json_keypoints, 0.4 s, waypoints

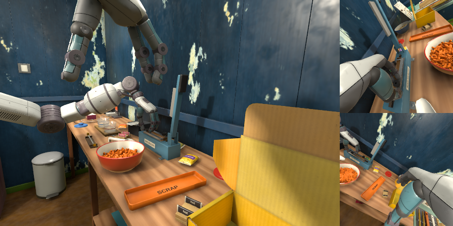R 577 -352 359, 0 0 -100, 100 0 0, 119, tips 21 -14 152, 30 130 154, 6 130 155. L 895 121 101, 0 1 -100, -51 86 1, 32, tips 21 -32 153, 34 -84 154, 9 -83 155. Base. Camera 472 -652 345, 58 79 -18, 81 -59 2
{"right": {"points": [577.3, -352.2, 479.3, 507.8, -352.2, 359.2, 646.8, -352.3, 359.3], "thumb": [21.3, -13.6, 151.9], "index": [29.9, 129.6, 153.6], "middle": [5.8, 130.3, 154.5]}, "left": {"points": [895.0, 120.3, 221.4, 881.4, 143.7, 101.7, 907.9, 99.1, 101.2], "thumb": [21.2, -31.5, 153.3], "index": [34.0, -84.4, 154.0], "middle": [9.2, -83.3, 154.9]}, "base": [0.0, 0.0, 0.000]}

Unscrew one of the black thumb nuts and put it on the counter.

{"right": {"points": [577.6, -351.8, 478.9, 508.0, -351.7, 358.9, 647.0, -351.8, 358.8], "thumb": [21.2, -13.5, 151.9]}, "left": {"points": [896.4, 121.5, 221.1, 903.1, 144.8, 100.9, 889.2, 96.3, 101.4], "thumb": [21.2, -32.1, 153.2], "index": [33.9, -84.9, 153.8], "middle": [9.2, -83.2, 155.0]}, "base": [0.1, 0.0, 0.000]}
